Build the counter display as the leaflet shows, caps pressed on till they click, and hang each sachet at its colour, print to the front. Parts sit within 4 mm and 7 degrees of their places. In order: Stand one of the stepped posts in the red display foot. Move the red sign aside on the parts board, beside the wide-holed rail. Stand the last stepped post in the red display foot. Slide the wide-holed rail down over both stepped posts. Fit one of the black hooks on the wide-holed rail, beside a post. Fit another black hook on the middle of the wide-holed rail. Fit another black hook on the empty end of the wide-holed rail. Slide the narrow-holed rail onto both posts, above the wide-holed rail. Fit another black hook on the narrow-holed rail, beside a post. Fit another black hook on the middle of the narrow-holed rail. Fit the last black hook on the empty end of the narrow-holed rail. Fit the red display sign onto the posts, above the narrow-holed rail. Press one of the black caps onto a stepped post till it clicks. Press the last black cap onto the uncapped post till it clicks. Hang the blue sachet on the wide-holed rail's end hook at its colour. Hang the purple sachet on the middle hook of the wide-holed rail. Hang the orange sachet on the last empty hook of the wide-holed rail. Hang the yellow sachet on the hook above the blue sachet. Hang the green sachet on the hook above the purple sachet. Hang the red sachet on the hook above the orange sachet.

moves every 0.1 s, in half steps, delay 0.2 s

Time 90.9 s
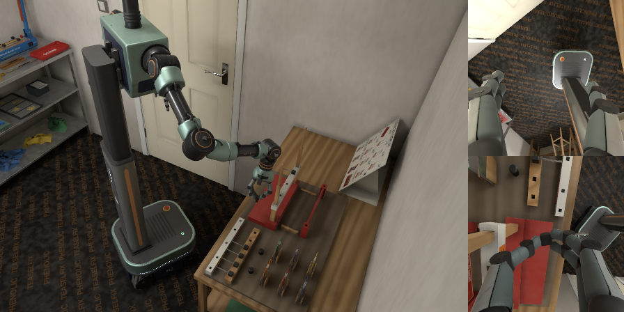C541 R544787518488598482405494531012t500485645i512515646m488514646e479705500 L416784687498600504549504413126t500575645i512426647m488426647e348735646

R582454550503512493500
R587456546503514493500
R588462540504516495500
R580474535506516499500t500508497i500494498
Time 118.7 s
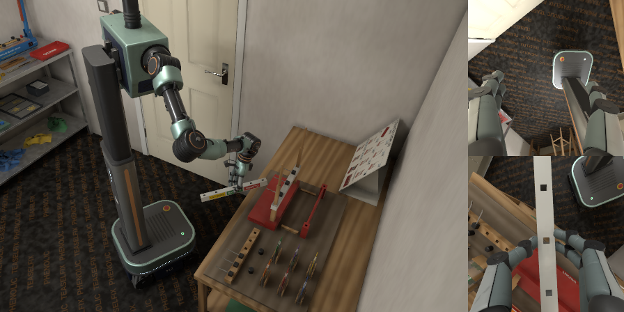C541 R517789528477595480478515596020t500482644i512519646m488518646e472704496 L416784687498600504549504413126t500575645i512426647m488426647e348735646

R541448613511556487500t500527487i500479491
R545444611513556487500
R546440610514556489500
R547440607515556491500
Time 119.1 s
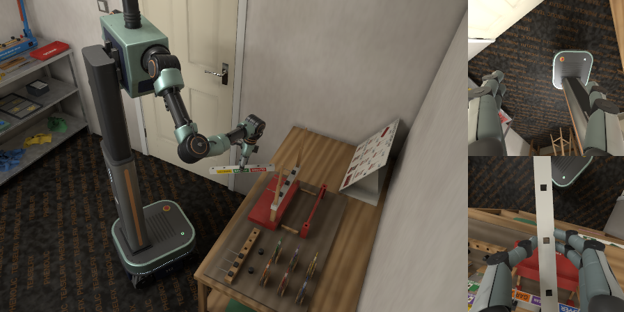C541 R526779555484599495524508597020t500482644i512519646m488518646e475716506 L416784687498600504549504413126t500575645i512426647m488426647e348735646

R548436605516556492500
R549430603517556494500
R552426600517554497500
R552424597518554498500
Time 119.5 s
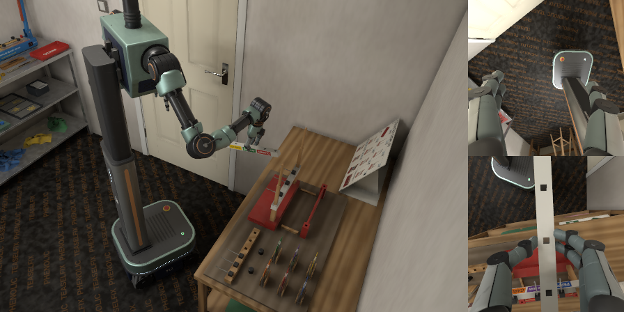C541 R536767578492599511560496580020t500482644i512519646m488518646e481725522 L416784687498600504549504413126t500575645i512426647m488426647e348735646

R554420591517554501500
R554418589516554504500
R556416583518554506500
R558412579516556507500
